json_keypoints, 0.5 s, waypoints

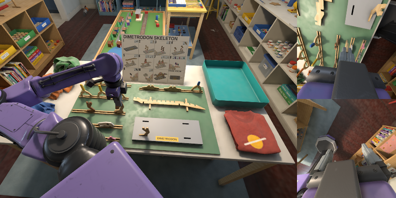R 416 -568 379, 0 0 -100, 0 -100 0, 94. L 270 439 174, -1 1 -100, -73 -69 0, 5. Base. Head 47 50. Camera 102 57 675, 43 47 -77, 74 -68 0
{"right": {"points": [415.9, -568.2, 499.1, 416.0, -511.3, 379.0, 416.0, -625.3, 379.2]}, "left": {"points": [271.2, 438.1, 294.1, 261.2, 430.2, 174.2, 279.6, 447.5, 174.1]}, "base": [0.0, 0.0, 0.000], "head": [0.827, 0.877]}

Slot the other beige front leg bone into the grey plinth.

{"right": {"points": [416.1, -568.4, 499.0, 416.1, -511.5, 379.0, 416.0, -625.5, 379.0]}, "left": {"points": [349.2, 351.0, 261.5, 341.8, 344.5, 141.4, 356.5, 358.3, 141.5]}, "head": [0.826, 0.877]}
